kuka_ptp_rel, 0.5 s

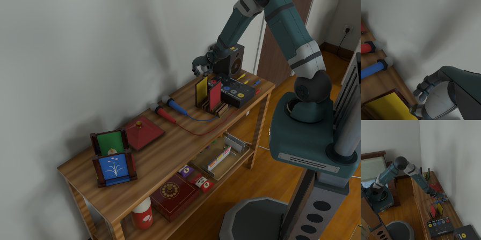R joints 34 41 113 -15 -21, 535 -314 187, -2 -24 -97, 95 -29 5, 17, tips 15 31 124, 24 62 126, 6 63 126. Torso joints 750. Camera 180 909 1052, 26 -69 -68, -94 -35 -1

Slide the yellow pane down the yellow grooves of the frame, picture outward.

PTP_REL {A1 0.50, A2 1.74, A3 -0.82, A4 -0.79, A5 -0.46}
GRIP(16.7)
